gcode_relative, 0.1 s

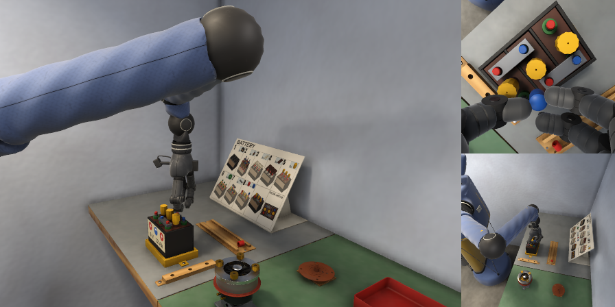R 629 -301 150, -1 0 -100, 86 52 -1, 8, tips 0 -18 158, 15 16 161, -15 8 159. Base. Camera -54 -1042 558, 76 61 -23, 63 -78 1

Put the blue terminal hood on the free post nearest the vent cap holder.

G91 G1 X-1.9 Y-5.0 Z-2.8 A0.0 B0.1 C-0.3 S0.0
